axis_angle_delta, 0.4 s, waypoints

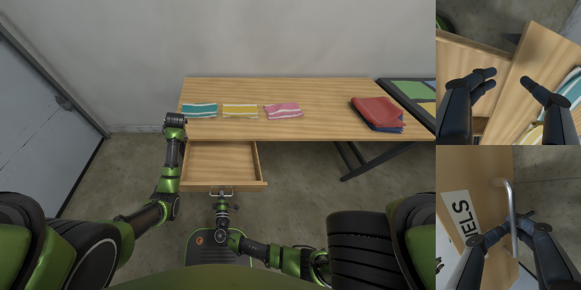R 362 -18 694, 75 1 -67, -67 0 -75, 0, tips 0 1 142, 12 5 146, -12 5 145. L 657 201 875, 17 0 -99, 95 25 16, 40, tips 0 29 145, 12 -28 146, -12 -28 147. Base. Head 0 54. Camera 107 1 1534, 58 0 -81, 0 -100 0

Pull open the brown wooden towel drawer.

right position: -2.0 -0.1 0.2; rotation: -0.02 1.00 0.00 0.6; thumb: 0.0 1.4 -0.9; index: 0.0 -1.6 -0.8; middle: 0.0 -1.3 -0.6
left position: 0.0 0.0 0.0; rotation: 0.24 -0.90 -0.36 0.2; gripper: 4.0; index: 0.0 -0.1 0.1; middle: 0.0 0.0 0.0
base: 0.0 0.0 0.0
head: -0.2 0.0
